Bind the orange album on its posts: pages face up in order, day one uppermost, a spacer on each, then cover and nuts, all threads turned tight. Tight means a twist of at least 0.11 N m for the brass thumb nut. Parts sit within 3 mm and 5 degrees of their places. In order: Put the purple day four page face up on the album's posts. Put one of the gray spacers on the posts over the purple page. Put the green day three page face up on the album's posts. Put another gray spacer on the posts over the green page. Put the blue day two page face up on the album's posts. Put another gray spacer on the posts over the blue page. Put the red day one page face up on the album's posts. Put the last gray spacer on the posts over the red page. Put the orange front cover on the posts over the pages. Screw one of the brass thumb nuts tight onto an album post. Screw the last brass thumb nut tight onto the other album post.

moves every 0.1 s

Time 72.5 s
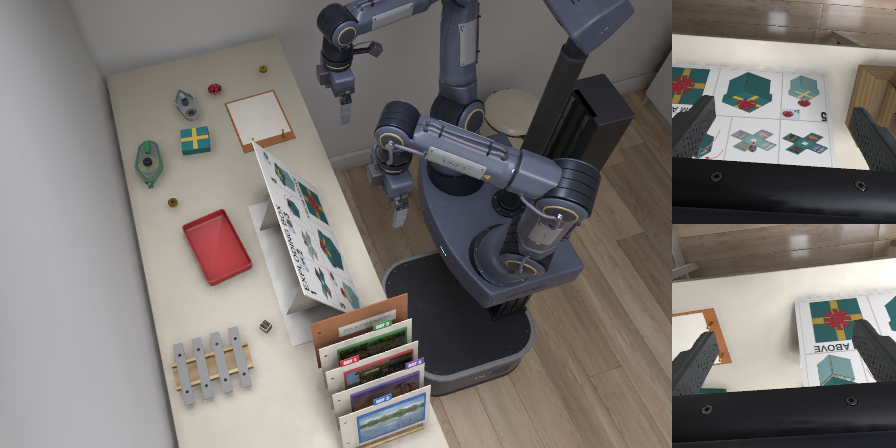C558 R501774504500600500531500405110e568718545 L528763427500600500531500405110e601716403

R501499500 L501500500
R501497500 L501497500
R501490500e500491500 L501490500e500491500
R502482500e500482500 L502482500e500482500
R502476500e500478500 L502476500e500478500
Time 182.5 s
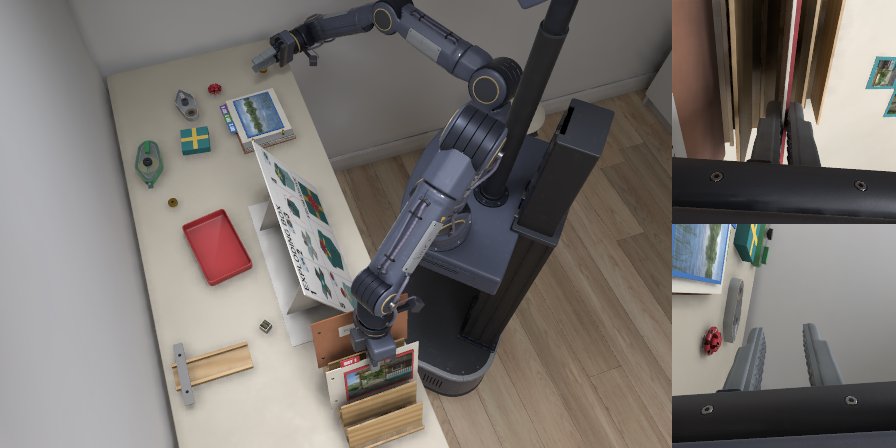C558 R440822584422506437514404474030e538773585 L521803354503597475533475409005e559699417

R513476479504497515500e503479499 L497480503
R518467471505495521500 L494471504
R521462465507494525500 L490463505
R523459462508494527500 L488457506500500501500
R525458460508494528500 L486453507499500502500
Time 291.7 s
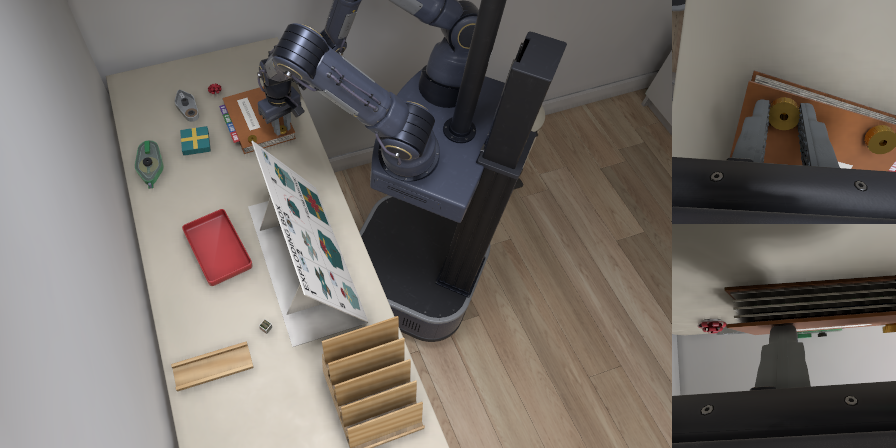C558 R451839575422549462544500410000e515735584 L462840539500600500413500451023e482722491

L501500500500557500500
L501500500500556500500
L501499500500556500500
L501499500500557500500
L501499500500558500500
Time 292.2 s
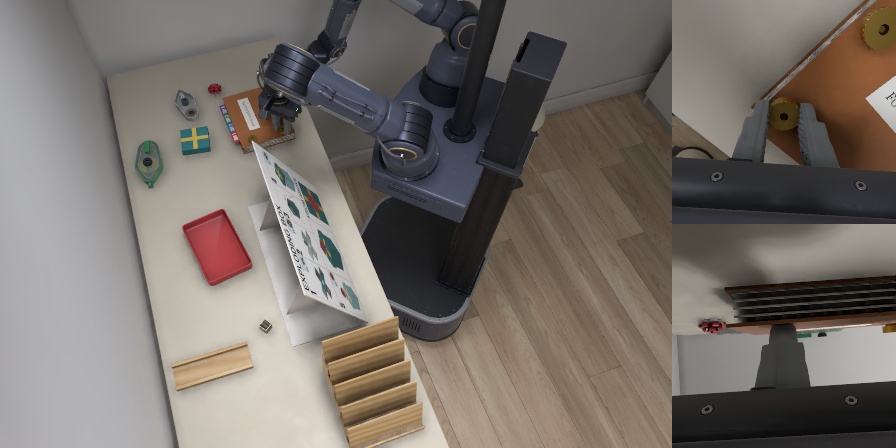C558 R451839575422549462544500410000e515735584 L462840539500600500417500555023e477728483

L501499500500556500500
L501499500500557501500e492513488
L501499500500556501500
L501499500501556500500
L501499500500557500500
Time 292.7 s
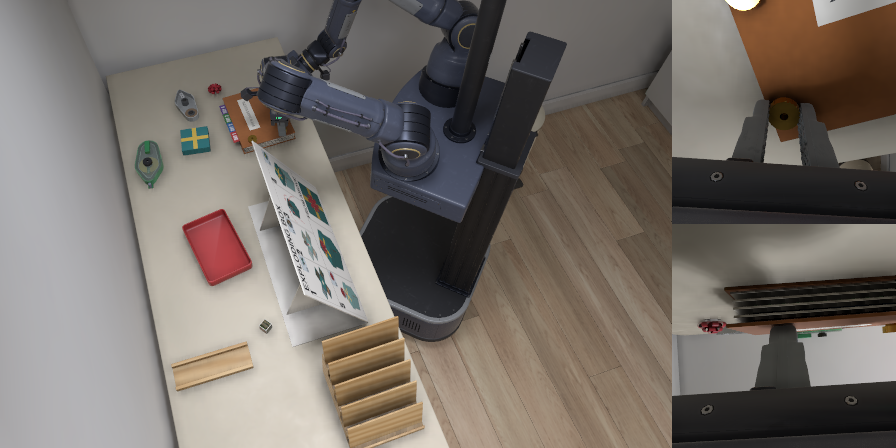C558 R451839575422549462544500410000e515735584 L462840539500600500509500600023e474734477

L501499500500553500500
L501499501500533500500
L501499501500512500500
hold
hold
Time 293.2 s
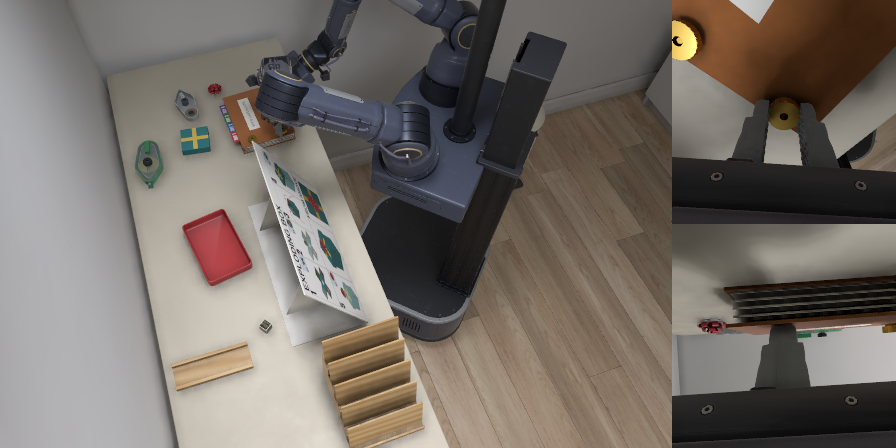C558 R451839575422549462544500410000e515735584 L462840539500600500557500582023e472737475

L501499501500496500510
L501499501500489500507
L501499500500471500500e502497503
L502499500500453500500
L502499501500445500500
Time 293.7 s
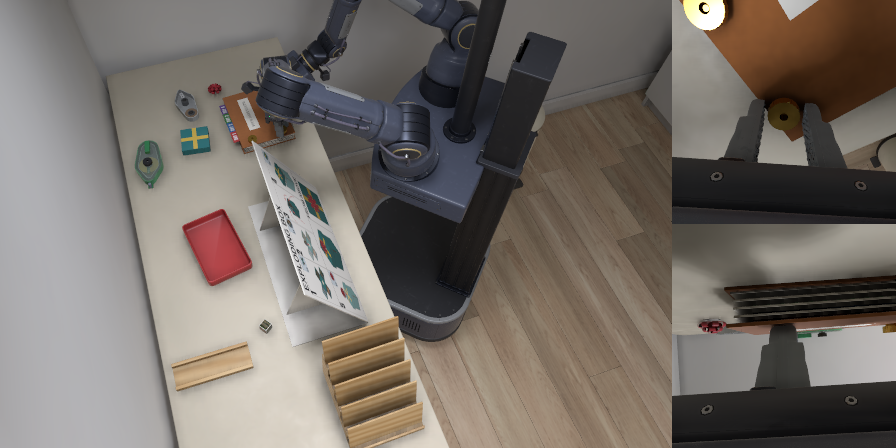C558 R451839575422549462544500410000e515735584 L462840539500600500517500598033e474735477

L501499501500444500500
L500500500500444500500
L500500500500444500500e505491509
L501499500500443500500
L501499500500443500500
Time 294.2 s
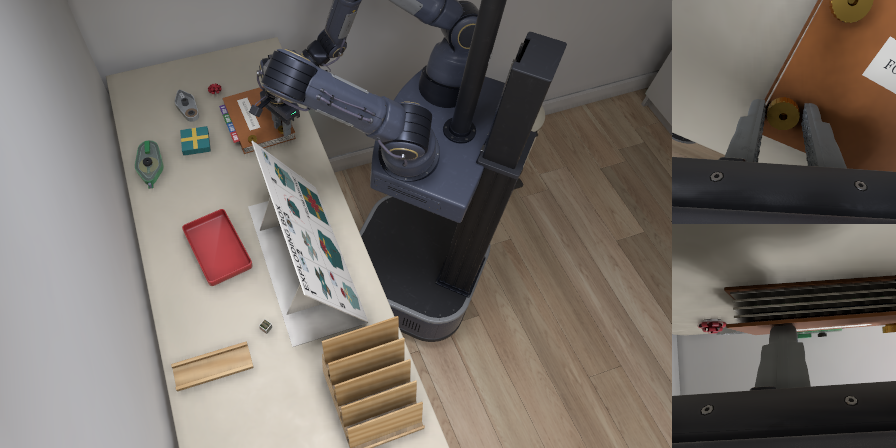C558 R451839575422549462544500410000e515735584 L462840539500600500422500562030e477729483

L501499500499444500500
L501499500499443500500
L501499500500443500500
L501500500500444500500e506494510
L501500500500444500500
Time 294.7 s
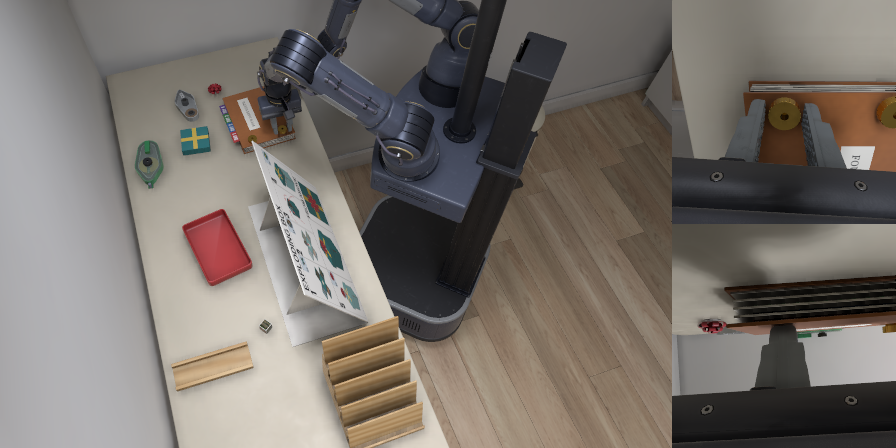C558 R451839575422549462544500410000e515735584 L462840539500600500408500460030e481723490

L500499500500444500500
L501499500500445500500
L501499500500443500500
L501499499500443500500
L501499500500444500500
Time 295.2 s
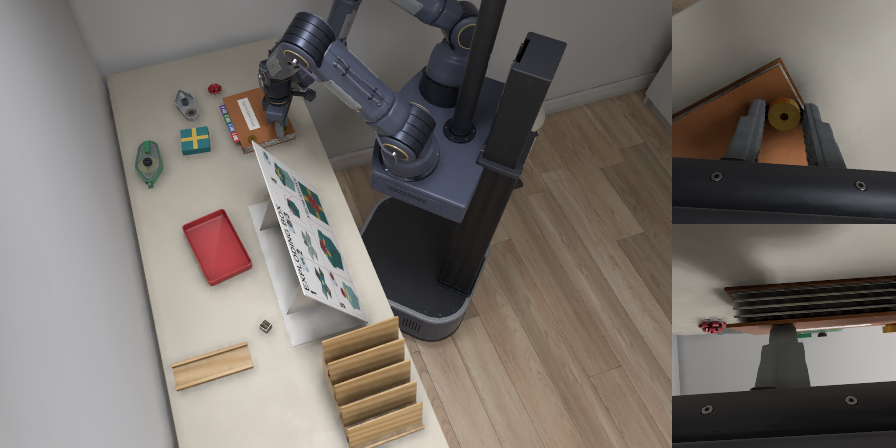C558 R451839575422549462544500410000e515735584 L462840539500600500492500400030e487719498

L501500500500445500500
L501500500500444500500e507496515
L501499500500444500500
L501499500500443500500
L501500500500444500500
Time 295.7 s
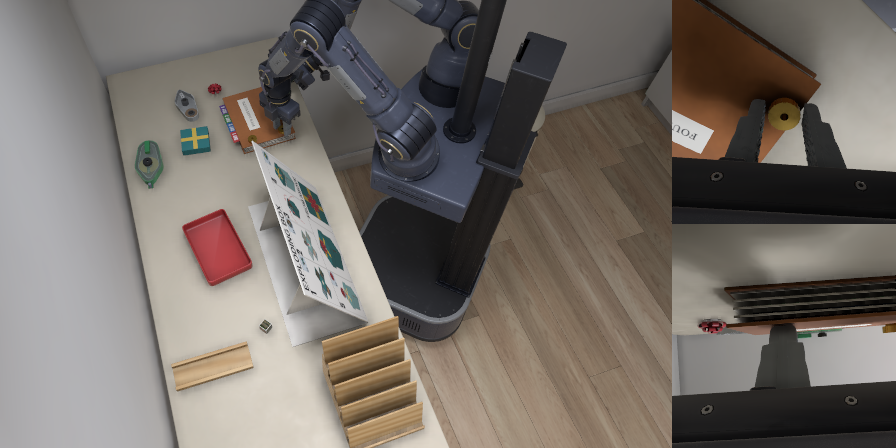C558 R451839575422549462544500410000e515735584 L462840539500600500584500445030e492716507

L501500500500447500500
L501499500500467500500
hold
L501500499500499500500
hold
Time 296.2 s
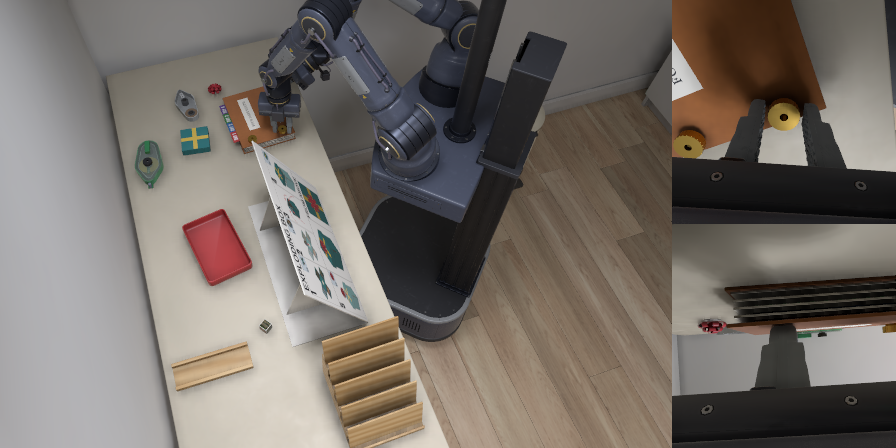C558 R451839575422549462544500410000e515735584 L462840539500600501600500493030e495715512

hold
hold
L501499500500504500493
L501499500500511500500
L500499499500529500500
L500500500500547500500e489504483
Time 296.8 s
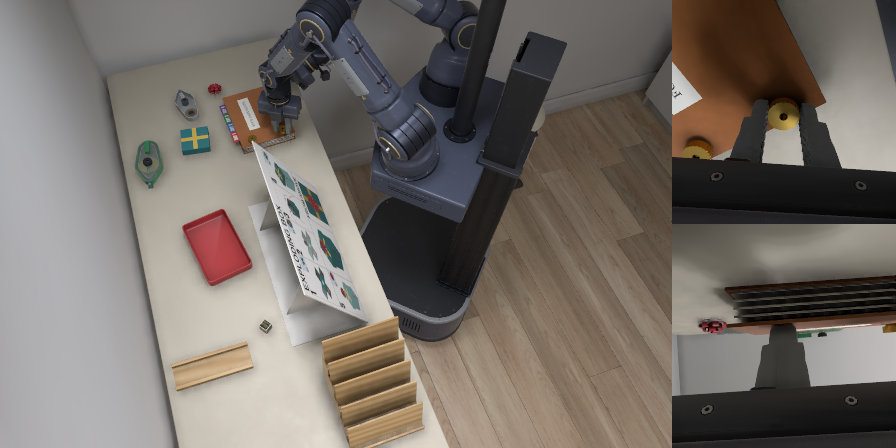C558 R451839575422549462544500410000e515735584 L462840539500600500596500471024e494715510

L501500500500555500493
L501499500500555500500
L501499500500555500493
L501499500500556500500
L501499500500556500500
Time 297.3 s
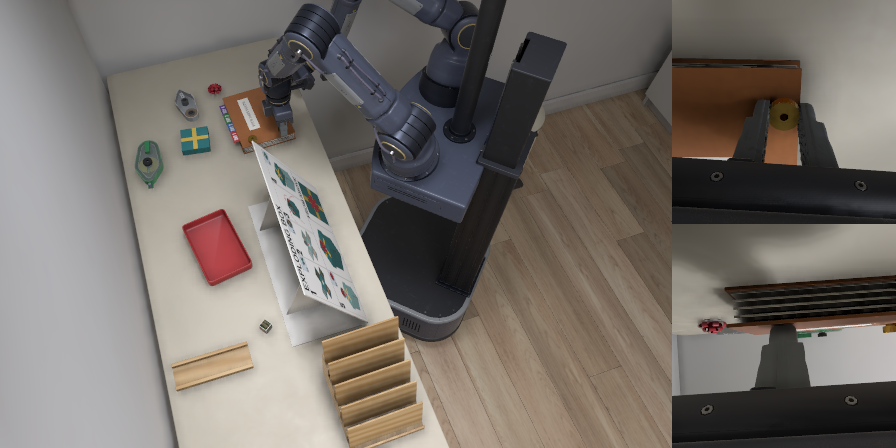C558 R451839575422549462544500410000e515735584 L462840539500600500521500402022e488718500

L501499500501556500500e488508482
L501499500500555500500
L501499500500555500500
L501499501501556500500
L501499501501557500500
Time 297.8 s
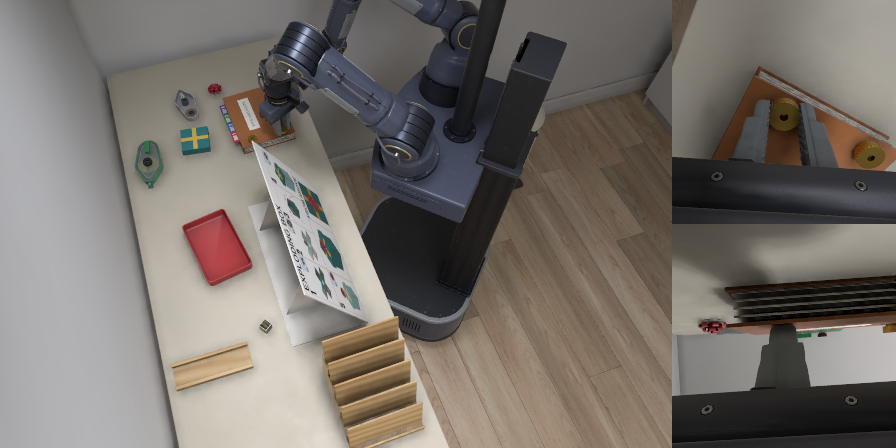C558 R451839575422549462544500410000e515735584 L462840539500600500424500435022e483722492

L501499501500555500500
L501499500500555500500e490511485
L501499500501556500500
L501499500500556500500
L501499500500557500500
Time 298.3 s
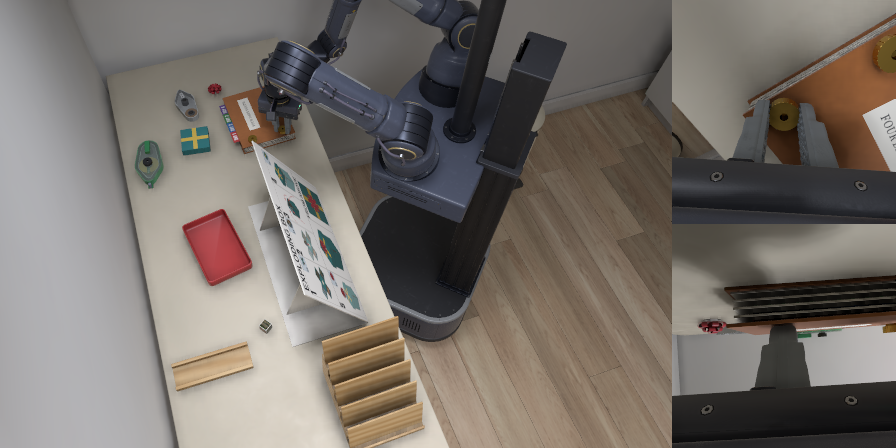C558 R451839575422549462544500410000e515735584 L462840539500600500406500535022e478727485

L501499500500556500500
L501499501500556500500
L501499501500556500500
L501499500500557500500e492514487
L501499500500557500500
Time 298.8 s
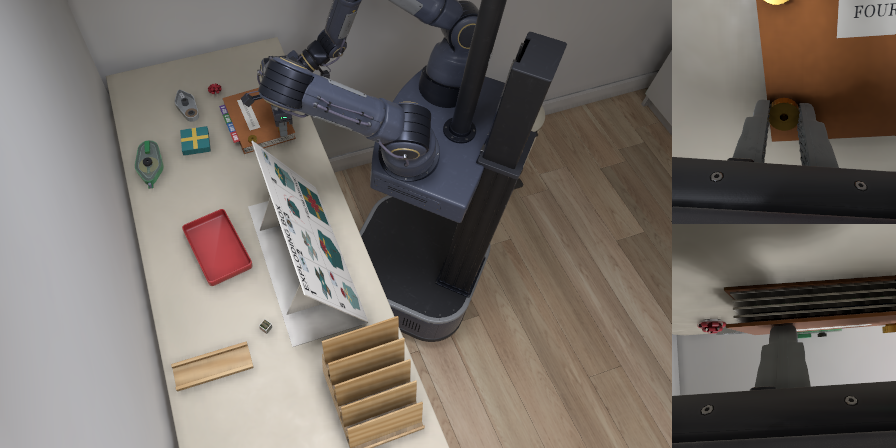C558 R451839575422549462544500410000e515735584 L462840539500600500486500599022e474733478

L501499500500556500500
L501499500500556500500
L501499500500556500500
L501499500500553500500
L501499501500532500500e496510494
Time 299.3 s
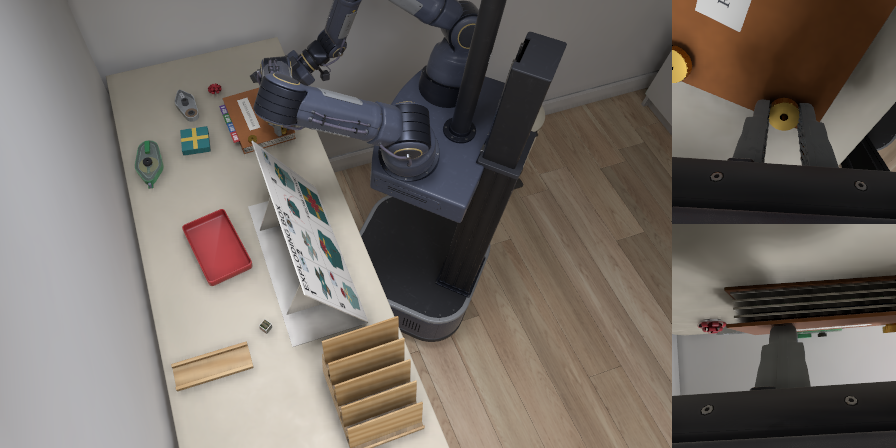C558 R451839575422549462544500410000e515735584 L462840539500600500579500562022e472739474

L501499501500512500500
hold
hold
L501499501500496500510
L501499500500489500508
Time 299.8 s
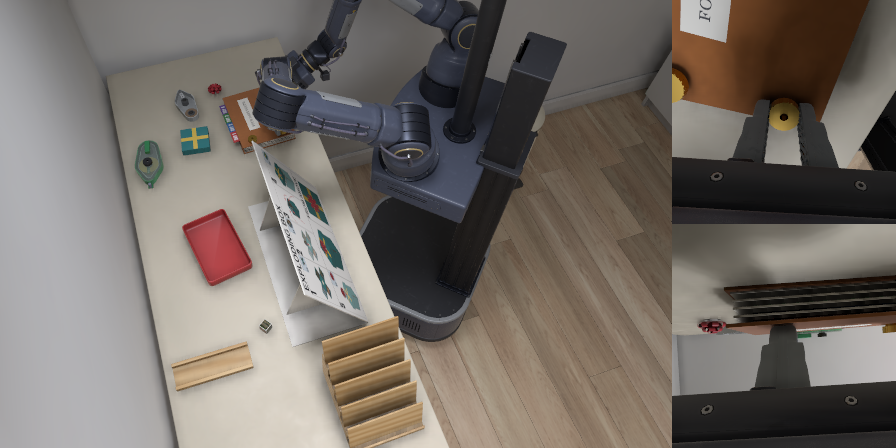C558 R451839575422549462544500410000e515735584 L462840539500600500584500555022e471740473

L501499501500471500500
L501499501500453500500
L501499500500445500500
L501499500500443500500
L502499500500444500500e504491508
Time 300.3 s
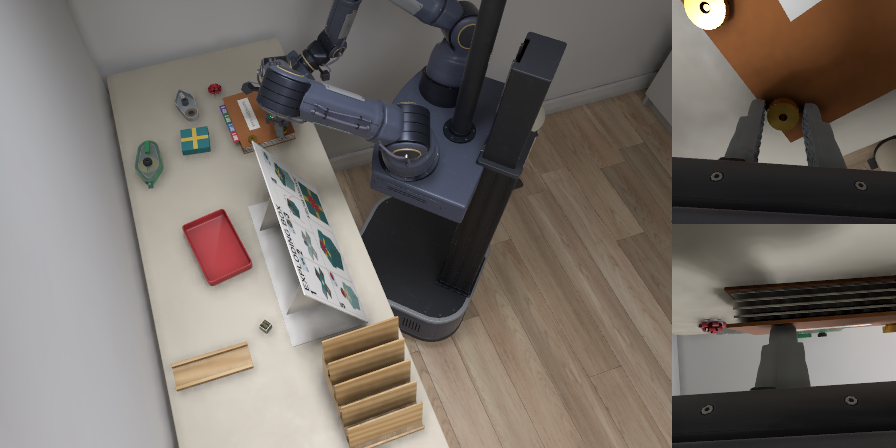C558 R451839575422549462544500410000e515735584 L462840539500600500515500599030e474734477

L501499500500444500500
L501500500500443500500
L501500501500443500500
L501499500500443500500
L501499500500444500500
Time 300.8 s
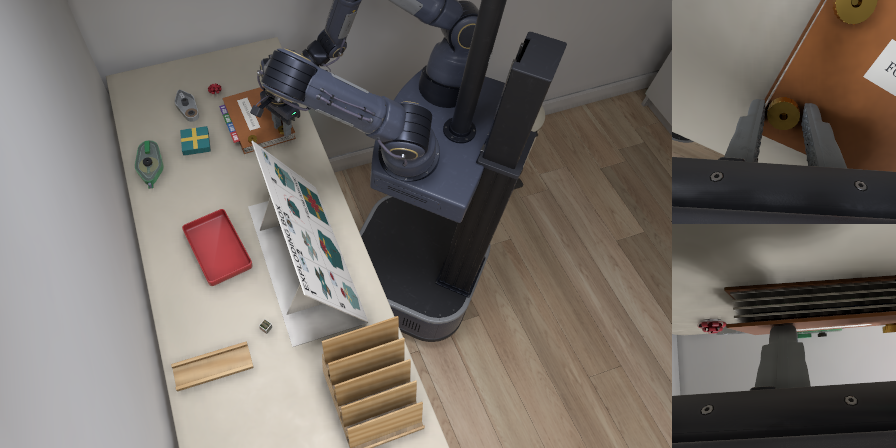C558 R451839575422549462544500410000e515735584 L462840539500600500420500560030e477729483

L501499500500445500500
L500499500500444500500e506493511
L501499500500444500500
L501500500500443499500
L501499500500444499500
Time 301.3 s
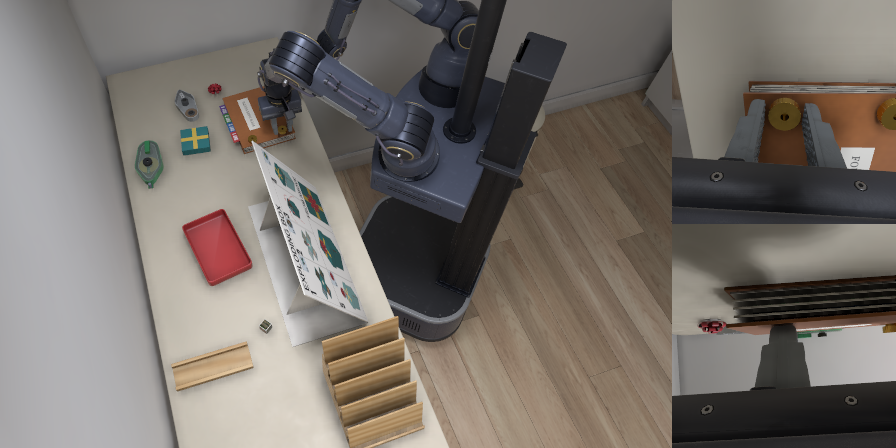C558 R451839575422549462544500410000e515735584 L462840539500600500409500459030e481724489

L500499500499444500500
L501499500499445500500
L501500500500444500500e507494513
L501500499500444500500
L501499500500443500500
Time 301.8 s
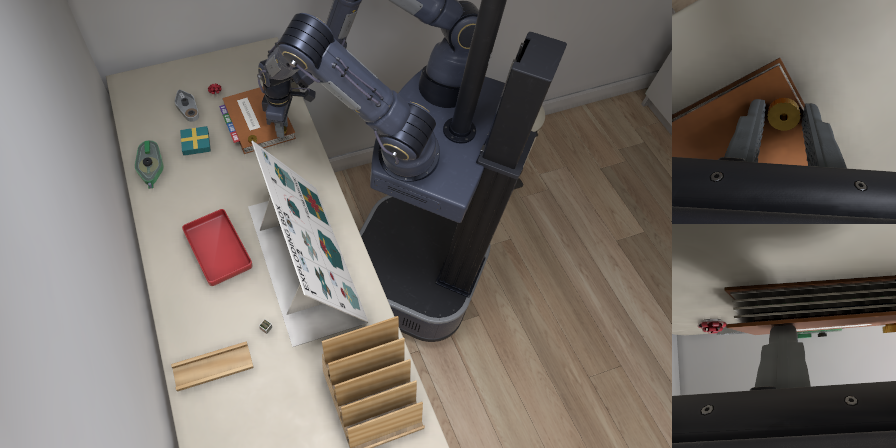C558 R451839575422549462544500410000e515735584 L462840539501600500493500400030e486719497

L501499500500445500500
L501500500500444500500
L501500500499444500500e509496516
L501499500499444500500
L501499500500444500500
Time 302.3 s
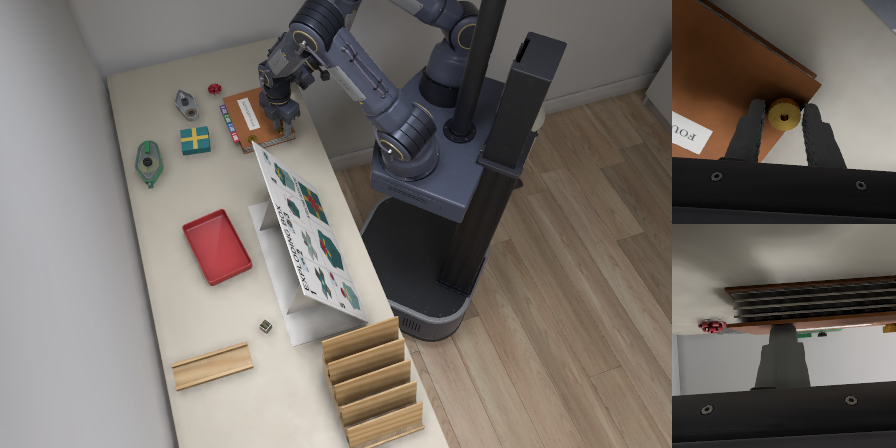C558 R451839575422549462544500410000e515735584 L462840539501600500584499446030e491716507

L501499500500449501500
L501499499500467501500
hold
L501500500500499500500
hold
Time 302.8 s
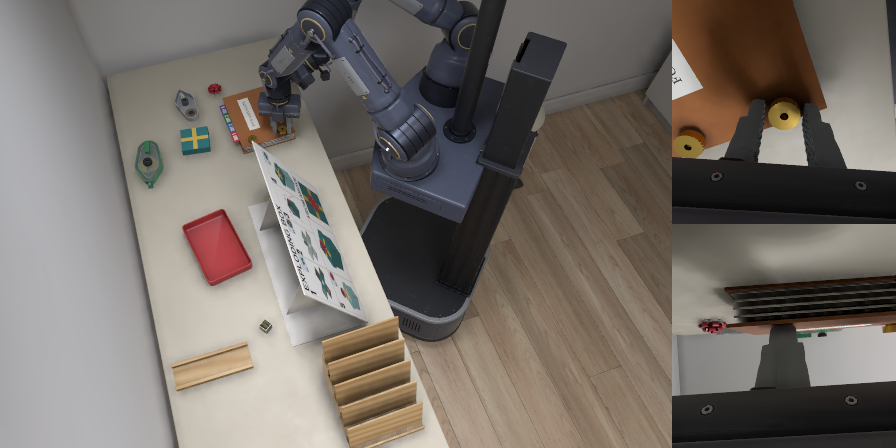C558 R451839575422549462544500410000e515735584 L462840539500600500600500493030e495715511

L501500500500501500493
L501499500500504500500
L501499500500511500500
L501500500500529500500
L501500500500547500493
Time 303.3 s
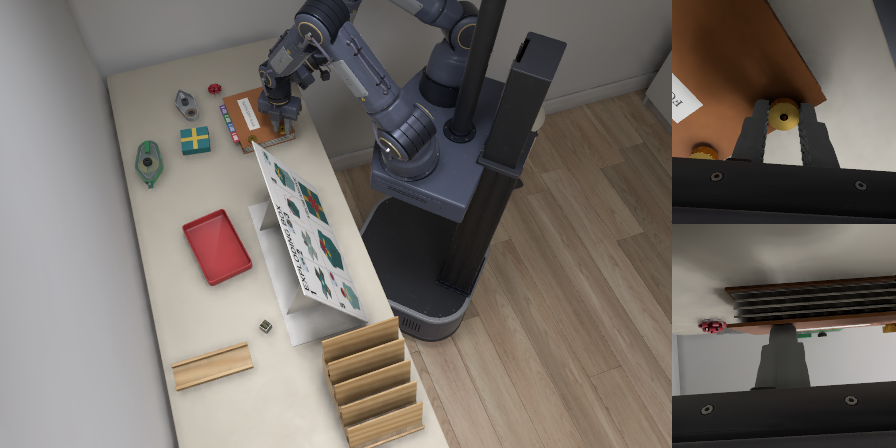C558 R451839575422549462544500410000e515735584 L462840539500600500592500462024e493716510

L501500500500555500500
L501499500500556500500e486506480
L501499500500557500500
L500500500500556500500
L500500500500556500500
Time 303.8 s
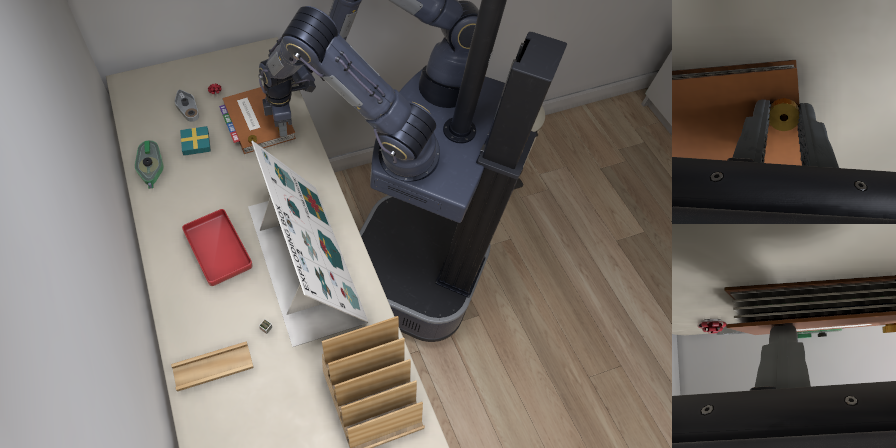C558 R451839575422549462544500410000e515735584 L462840539500600500510500401023e487718500

L500500500500556500500
L500500501500556500500
L500500501500556500500
L501500501500557500500
L501500501500556500500
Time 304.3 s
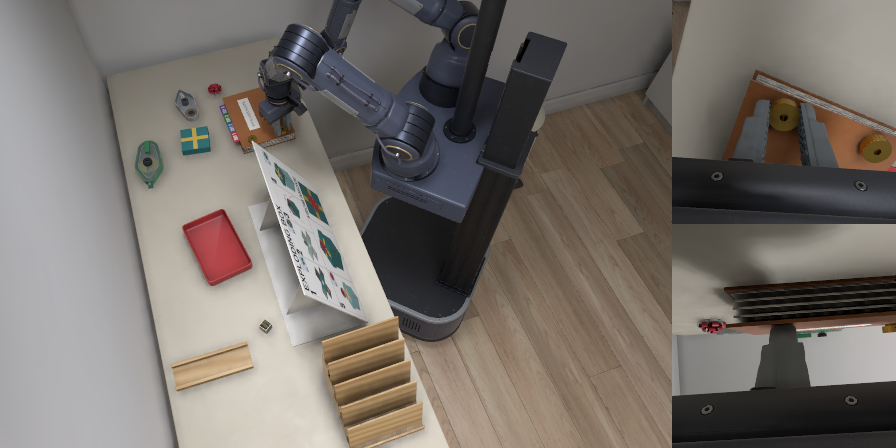C558 R451839575422549462544500410000e515735584 L462840539500600499418500443023e482722492

L501500501500556500500e490512484
L501500501500556500500
L501500501500557499500
L501500501500557499500
L502500501501557500500
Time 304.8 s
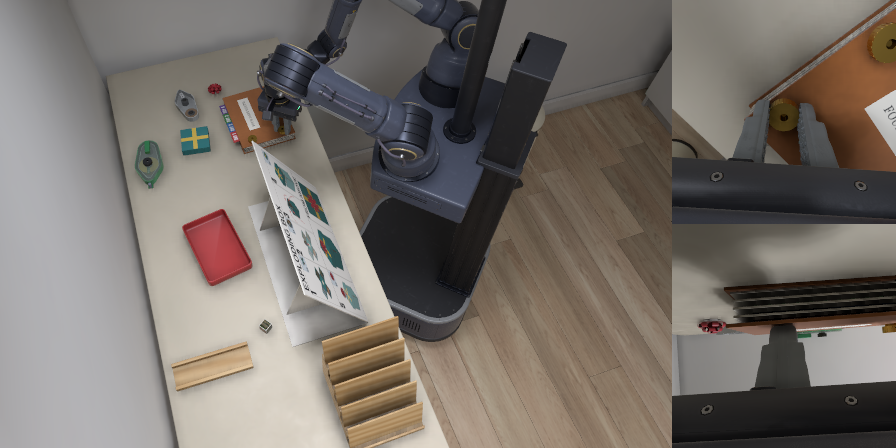C558 R451839575422549462544500410000e515735584 L462840539500600499411500545023e478728484

L502499501501557500500
L502499501500556500500
L502499501500556500500
L502500501500556500500e491514488
L502500500500557500500
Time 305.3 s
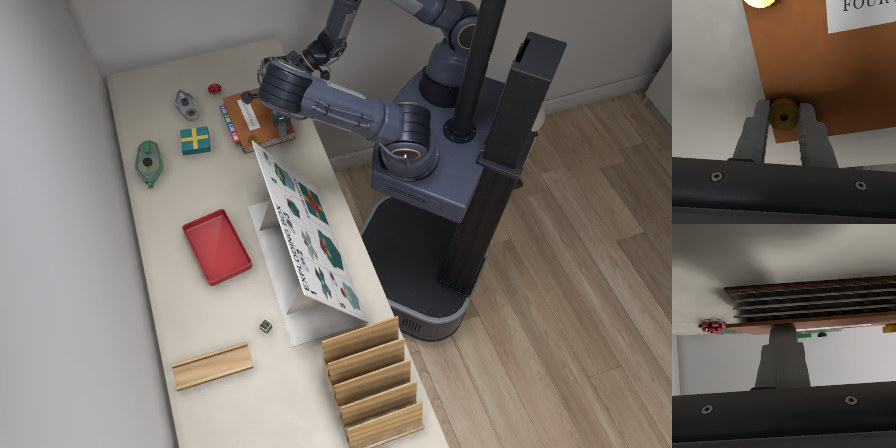C558 R451839575422550462544500410000e515735584 L462840539499600500496500600023e474734478

L502499500500556500500
L502499500500557500500
L501499500500556499500
L501499500500552500500
L501499500500532500500e496510493
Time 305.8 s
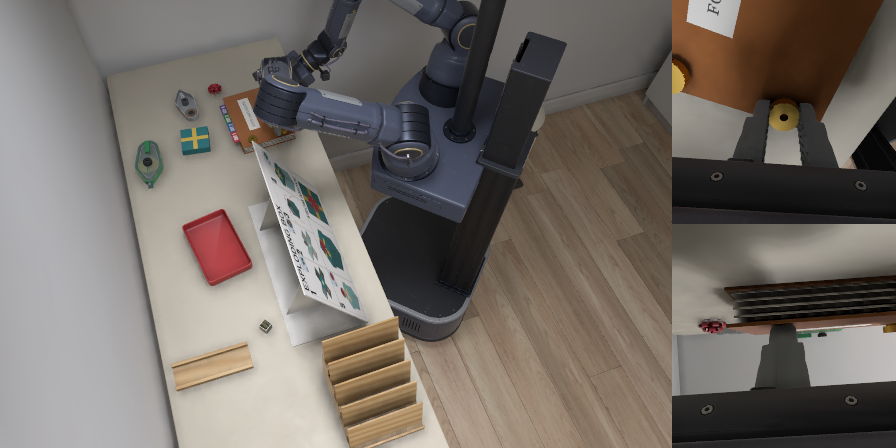C558 R451839575422549462544500410000e515735584 L462840539500600500583500556023e471739474

L501499500500511500500
hold
hold
L501499500500496500510
L501499500500489500508
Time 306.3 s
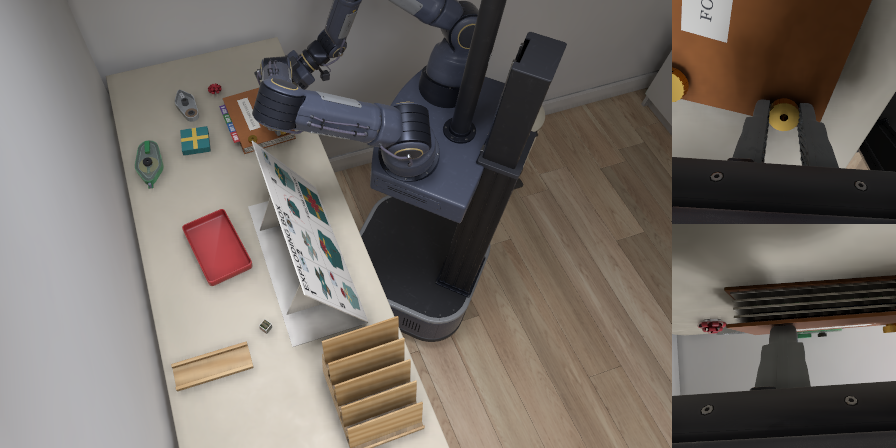C558 R451839575422549462544500410000e515735584 L462840539500600500582500557023e471741473

L501499500500471500500
L501499500500453500500
L501500500500445500500
L501500501500443500500
L501499501500443500500e504491509
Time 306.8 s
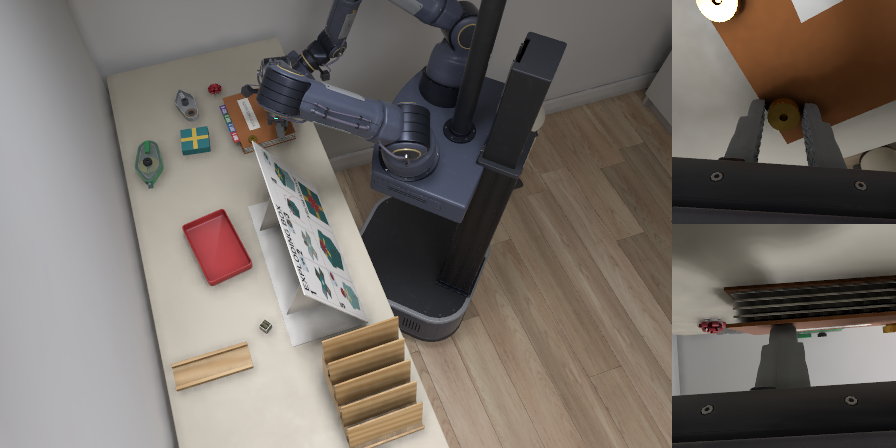C558 R451839575422549462544500410000e515735584 L462840539500600500504500600031e473735477

L501499500500444500500
L501499500500445500500
L501499500500444500500
L501499500500444500500
L501500500500444500500
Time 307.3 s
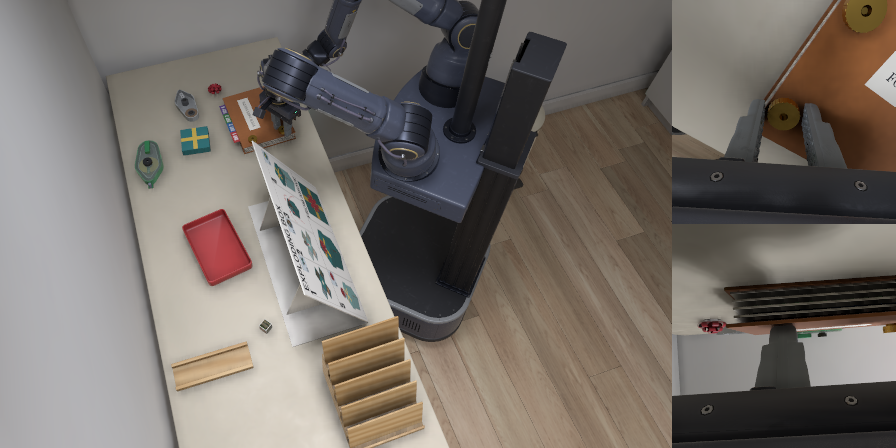C558 R451839575422549462544500410000e515735584 L462840539500600500415500552031e477729482

L501500500500443500500e505493511
L500499500500445500500
L500499500500444500500
L501499500500444499500
L501499501500445499500
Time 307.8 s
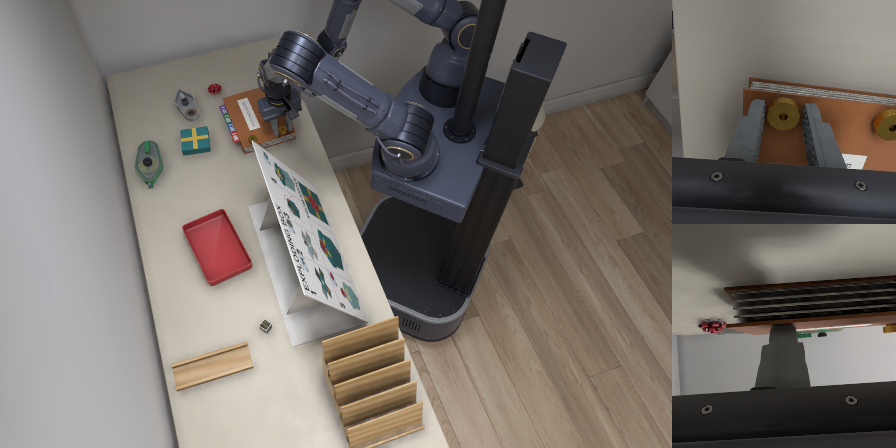C558 R451839575422549462544500410000e515735584 L462840539500600500414501450031e481724489

L501499500499445500500
L501499500499444500500
L501500500500444500500
L501500500500444500500e507494512
L501499499500444500500
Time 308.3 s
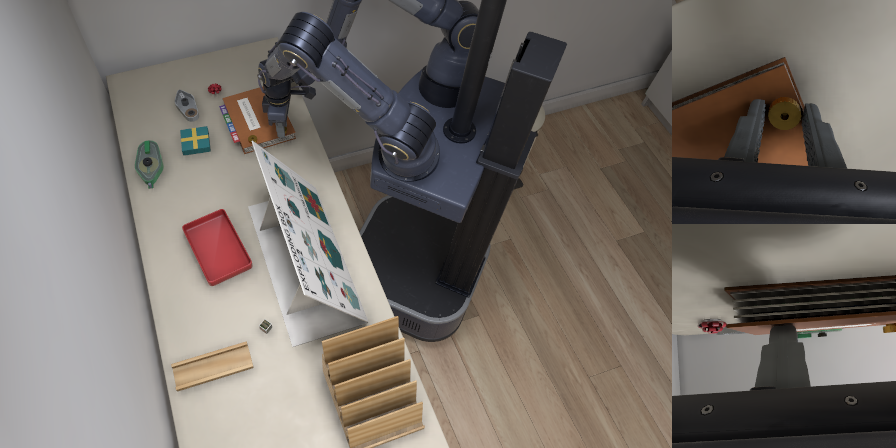C558 R451839575422549462544500410000e515735584 L462840539501600500504500400031e485720497

L501499499500444500500
L501500500500445500500
L501500500500444500500
L501499500500445500500
L502499500499445500500e509497516
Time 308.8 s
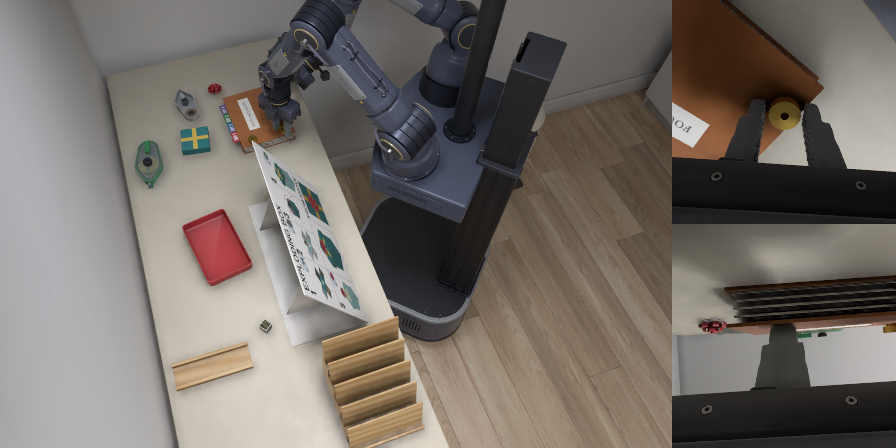C558 R451839575422549462544500410000e515735584 L462840539500600500589500454031e491716506

L501499500499447500500
L500500500500468500500
L501500500500489501500
hold
hold
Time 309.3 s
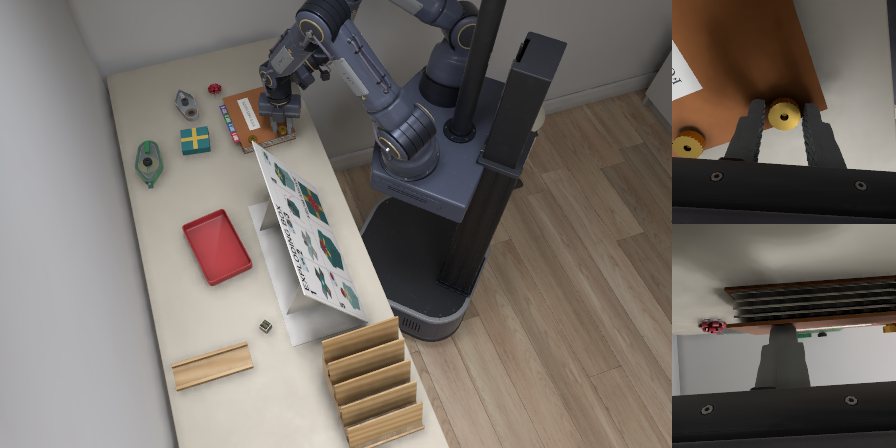C558 R451839575422549462544500410000e515735584 L462840539500600500600500493031e494715511

L501499500500505500493
L501499500500512500500
L500500500500529500500
L500500500500547500500
L500499500500554500493
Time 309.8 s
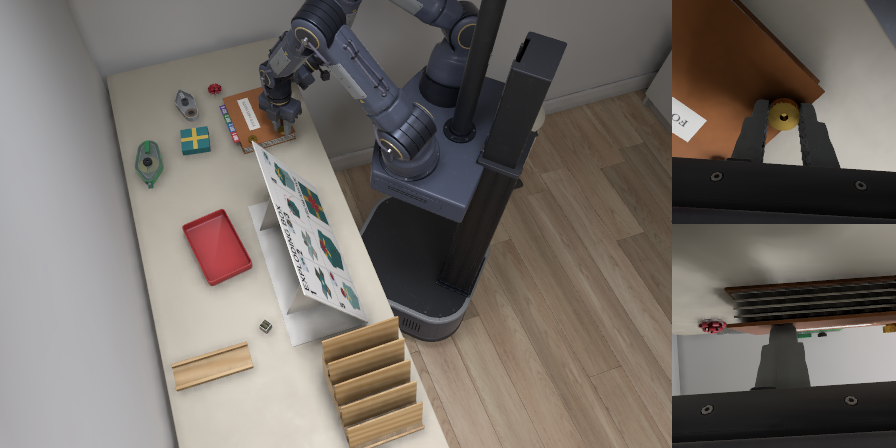C558 R451839575422549462544500410000e515735584 L462840539500600500582500443024e492716507

L500499500500556500500
L500499500500557500500
L500499500500555500500
L501499500500555500500e488508481
L501499500500556500500
